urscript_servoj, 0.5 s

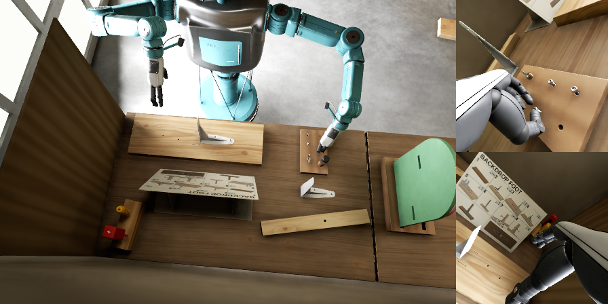R joints 130 39 -79 104 84 -97 64, 517 -157 342, 0 0 -100, 100 0 0, 96, tips 15 -12 123, 21 106 124, 4 106 125. L joints 100 83 -102 83 111 -43 -33, 520 513 30, 0 0 -100, -93 38 0, 5, tips 18 -32 107, 18 -62 107, 6 -43 74. Torso joints 224. Base. Camera 1054 153 1294, -33 -4 -94, -14 99 1
servoj([2.2633, 0.6821, -1.3832, 1.8145, 1.4740, -1.6850, 1.1150]) # right
rq_move(0) # right
set_thumb([0.015, -0.012, 0.123]) # right
set_index([0.021, 0.106, 0.124]) # right
set_middle([0.004, 0.106, 0.125]) # right
servoj([1.7405, 1.4407, -1.7886, 1.4415, 1.9374, -0.7429, -0.5712]) # left
rq_move(241) # left
set_thumb([0.018, -0.032, 0.107]) # left
set_index([0.018, -0.062, 0.107]) # left
set_middle([0.006, -0.043, 0.074]) # left
set_torso([0.224])
set_base([0.000, 0.000, 0.0000])

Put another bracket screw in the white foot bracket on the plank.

servoj([1.7391, 1.4411, -1.7891, 1.4411, 1.9380, -0.7416, -0.5722]) # left
rq_move(255) # left
set_thumb([0.018, -0.037, 0.107]) # left
set_index([0.019, -0.054, 0.108]) # left
set_middle([0.006, -0.044, 0.074]) # left
